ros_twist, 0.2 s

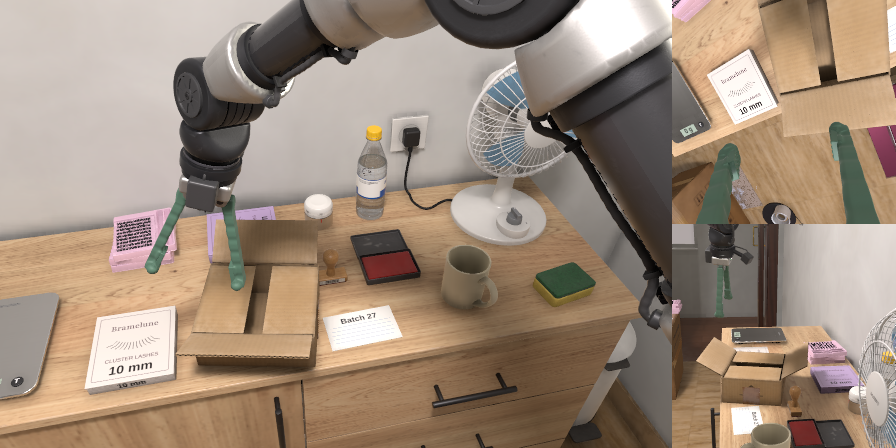R 515 411 244, 0 25 -97, -24 -94 -25, 96. Camera -14 335 739, 75 -16 -64, -21 -98 0

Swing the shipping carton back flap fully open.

finished: true
